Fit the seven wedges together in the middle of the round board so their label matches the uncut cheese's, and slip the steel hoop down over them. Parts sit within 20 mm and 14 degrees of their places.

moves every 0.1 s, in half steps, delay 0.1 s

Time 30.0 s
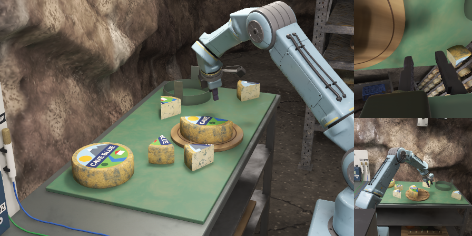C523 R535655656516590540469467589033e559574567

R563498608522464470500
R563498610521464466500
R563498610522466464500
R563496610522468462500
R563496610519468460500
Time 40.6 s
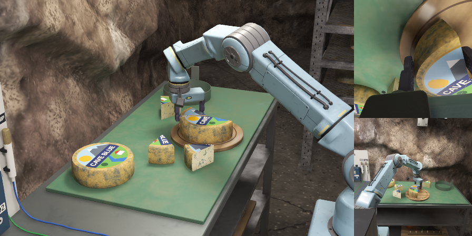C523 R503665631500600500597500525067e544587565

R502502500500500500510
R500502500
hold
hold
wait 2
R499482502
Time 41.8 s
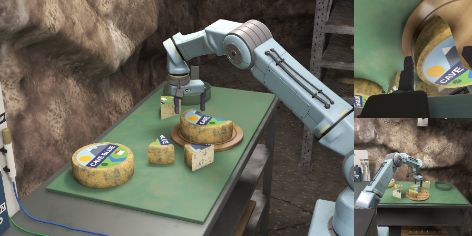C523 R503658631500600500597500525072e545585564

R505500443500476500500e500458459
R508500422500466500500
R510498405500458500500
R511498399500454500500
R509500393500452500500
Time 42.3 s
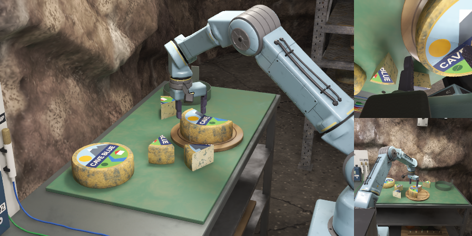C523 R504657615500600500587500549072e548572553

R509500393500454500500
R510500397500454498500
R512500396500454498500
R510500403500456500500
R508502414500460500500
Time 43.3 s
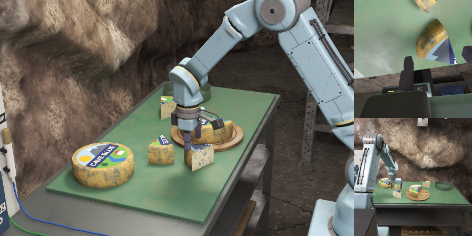C523 R508660571500600500537500593072e557555533

hold
R500516500
R500532502
R503540503
R507538504
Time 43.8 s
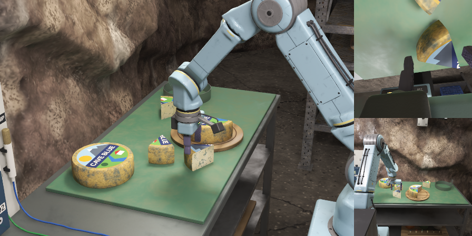C523 R508663571500600500537500593072e556556534

R507526504
R505514503
hold
R500502502500500500484
R500502500
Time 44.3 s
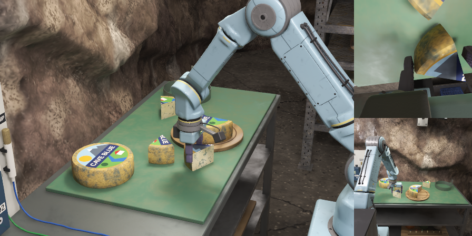C523 R510669571500600499537500593072e553559536

hold
hold
R500500500
hold
R500500500500500500492
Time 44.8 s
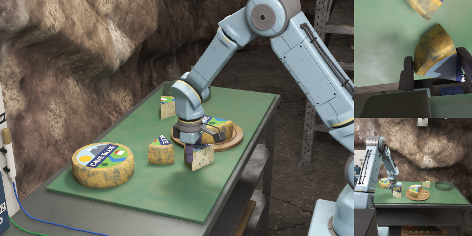C523 R510669572500600499537500593062e553559536

hold
hold
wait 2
R500482500
R499460504502504500500
R502430524502516500500
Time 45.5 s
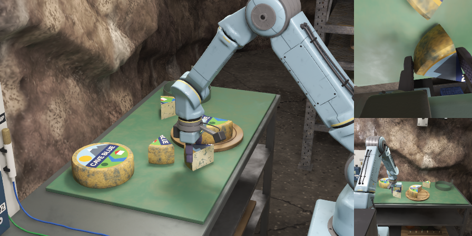C523 R510668572500600499537501593061e554558536

R501412549500532500500
R505424581500552500500
R505450606500568500500
R504480620500576500500
R505494624500578500500
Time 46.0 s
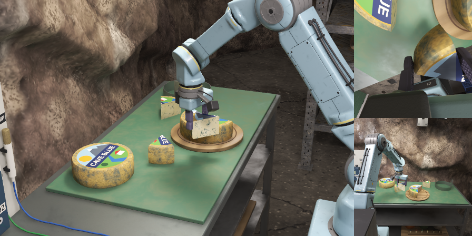C523 R511650588500600500569500572061e558556537

R505500626500580500500
R506500628502582500500
R507500624502580500500
R507500624500580500500
R505502616500574500500
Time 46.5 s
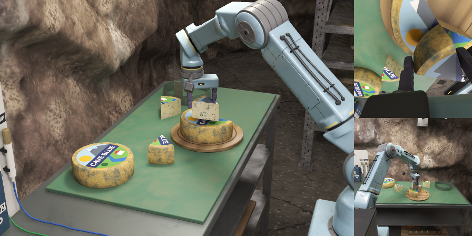C523 R513649622500600500600500504061e550571554

R504500602502564500500
R504498575502548500500
R503498549500530502500
R501498522500516502500
hold
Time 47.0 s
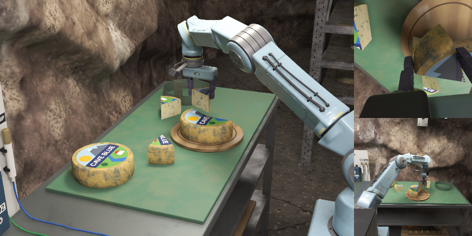C523 R514649646500600500588500452061e548591572

hold
R500498500
hold
R500500500
R500512500500498498500
R500530498
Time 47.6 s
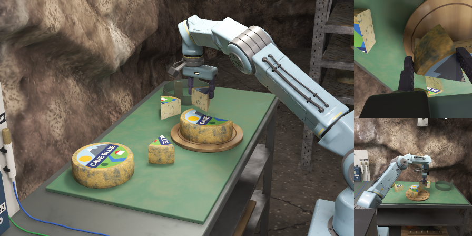C523 R514649647500600500587500450061e548592573

R498546499500498500500
R500554498
R500550498
R499540496
R501528494
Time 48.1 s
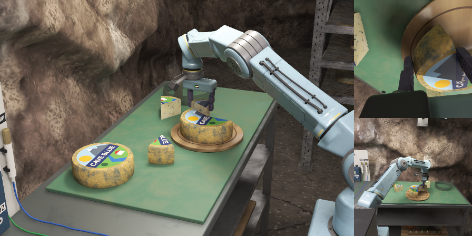C523 R514661647500600500588500452061e546595573

R501516494
R499508496
R500504498500500500510
R500502500500500500505
hold
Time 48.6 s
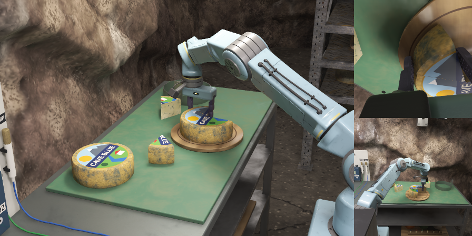C523 R514666646500600500588500452063e545595573

hold
hold
hold
R500482502
R499462504
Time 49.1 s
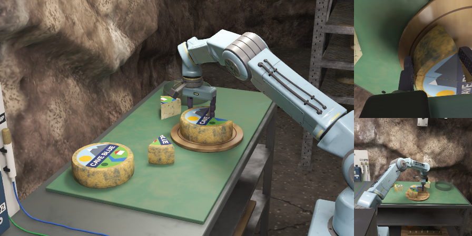C523 R514666646500600500587500452067e545595573

R499454504
R498460500500500500505
R495476489500502500500
R486492475500504500500
R472500451500508498500
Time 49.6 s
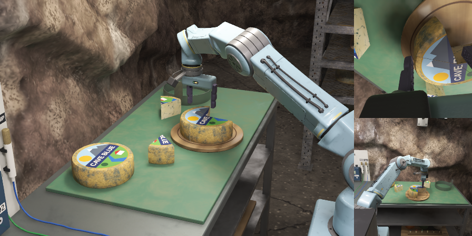C523 R513656645500600500587500451072e547592572

R463500431500512498500
R455498414500514500500
R452500411500516500500e466470426
R451502409500516500500e466476426
R451500407500514500500
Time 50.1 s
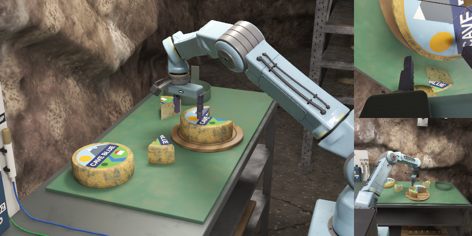C523 R501657624500600500580500440072e539584556

R451500407500514500500
R450500409500516500500
R452500413498514499500
R460502425500512498500
R471512445500510500500
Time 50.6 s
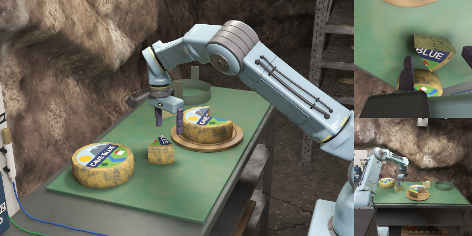C523 R488657600500600500571500430072e533580537

R481520465
R492516485498502500500
hold
R500500500
hold
R500502500
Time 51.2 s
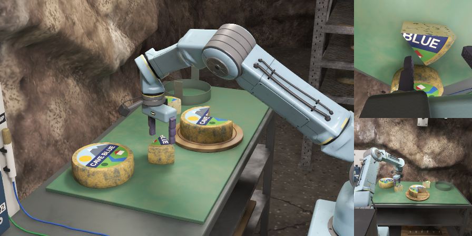C523 R484660593500600500569500427072e530580532

R500518498
R500534498
R502540500
R505536503
R504526501
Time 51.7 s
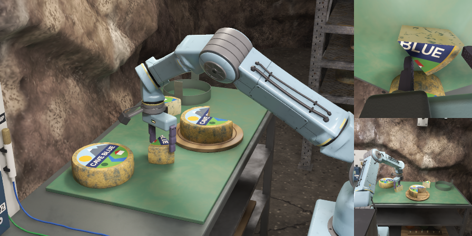C523 R485667593500600499569500427072e529582532

R504514499
R502504500
hold
R500502500500500500490
hold
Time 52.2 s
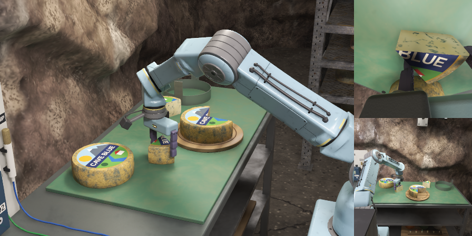C523 R485669593500600500569500427072e528584533

hold
hold
hold
R500500500500500500492
hold
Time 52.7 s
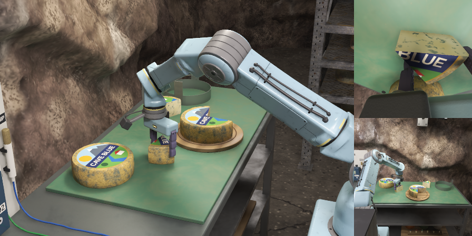C523 R485669593500600500569500427067e528584533

hold
R503482503502494500504
R508458508502486500500
R523428517500468500500
R536412529498448500500
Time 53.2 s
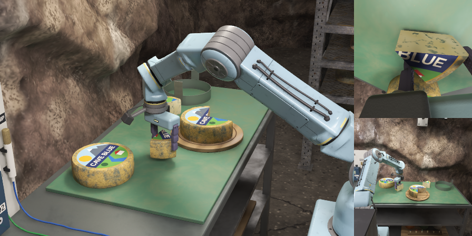C523 R487663594500600500575500433067e530581533

R548426538500432500500
R553452543500420500500
R553480543500418500500
R555492542500418500500
R555498542500418500500
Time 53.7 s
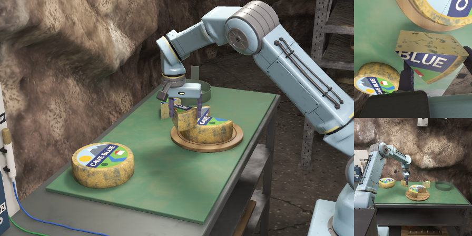C523 R500650605500600500600500497067e543569542

R556500544500418500500
R556500544500418500500
R557498542500416500500
R556498544500416502500
R556498544500416502500
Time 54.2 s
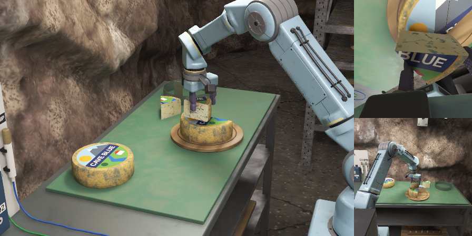C523 R516650617500600500572500569067e556566553

R555498542500418500500
R555498542502418500500
R551500541502422500500
R546500536500432500500
R535500525500450500500
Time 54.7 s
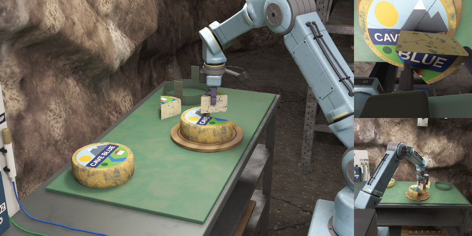C523 R531650629500600500505500600067e568565564

R522498515500468500500
R508498506
R503498503500496500500
hold
R500498500
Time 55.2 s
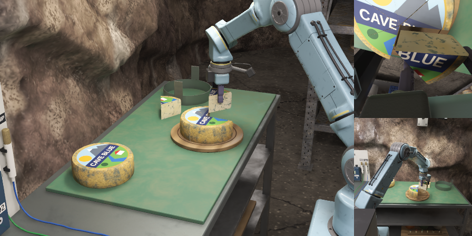C523 R535650632500600500484500599067e573565567

R498502500
R500516500502502500500e492504500
R502530500502504501500e488508503
R500546500e488514511
R500554500
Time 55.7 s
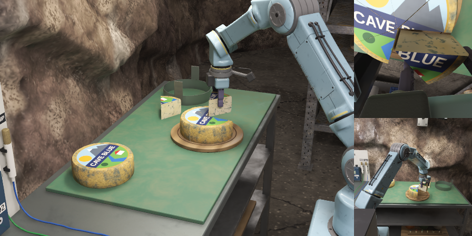C523 R535654632500600500486500599067e571566568

R498552499500500500500
R498540499
R495526497
R495514497
R495504497
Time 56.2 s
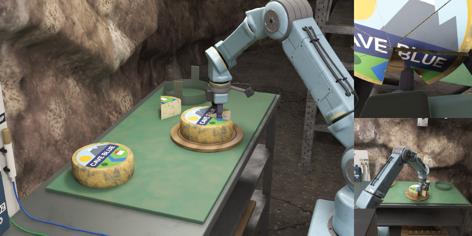C523 R534666631500600500486500599067e569571571

R500504498500500500510
hold
hold
hold
R500500500
hold
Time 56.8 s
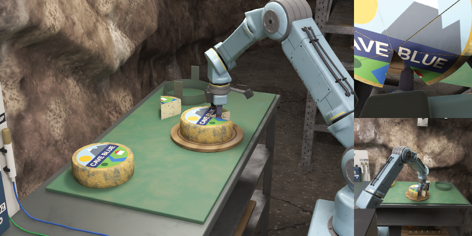C523 R534666631500600500486500599072e569571571

hold
R501482498
R503462497
R504450499
R501454504500498500500
R490470517506490501500
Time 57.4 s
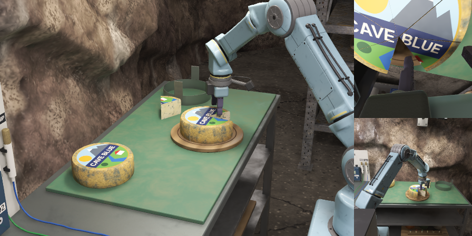C523 R534658631500600500486499599072e570568569

R479490534513480501468
R464500556521466501500
R454500573529456499500
R446500583532450496500
R445500587534448494500
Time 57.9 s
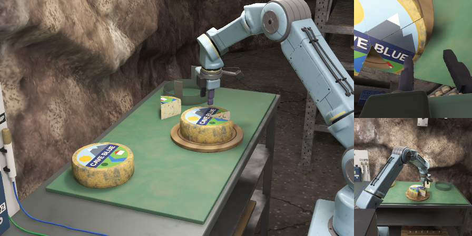C523 R526655645497598518458483589040e568572571

R445500587535448492500
R443498590538448489500
R443498588538452485500
R445498587539452482500
R448498582537456481500
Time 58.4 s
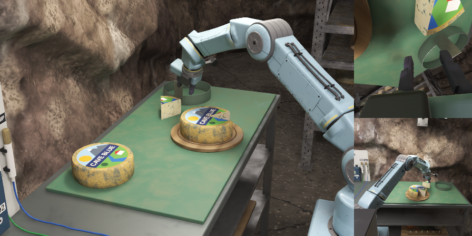C523 R511655669493588547420467551040e560587579

R454500575533462482500
R465512553523472486500
R479520534516484490500
R490512517509492496500
hold
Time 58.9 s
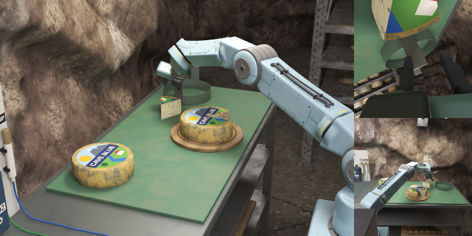C523 R502657683490577563406471521040e554605585

hold
hold
R502520500500502500500
R504538499
R504550499500502500500
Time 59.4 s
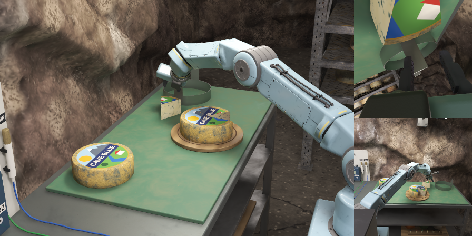C523 R502660683490577563407471520040e553606585

R502544501
R500532500
R500516498
R498504492
R494500485
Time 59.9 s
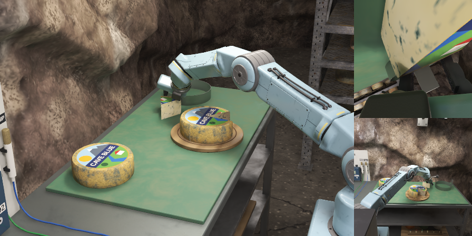C523 R502668683490577564407471521040e552610585

R488500468
R485498452
R478502435
R476504426
R475504422
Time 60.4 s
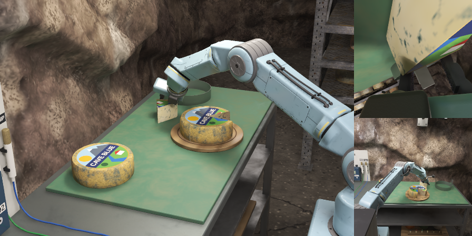C523 R499668672490576564407470521040e549600579

R473504420
R473502422
R473504420
R475504430
R480506443
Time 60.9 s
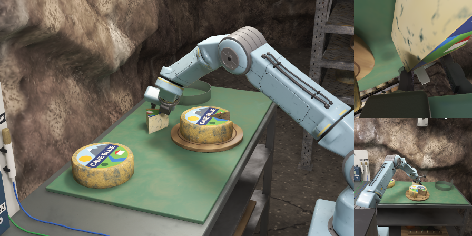C523 R492668652490576564407470521040e542589564

R486506458
R492504473
R495506487
R497506495
hold
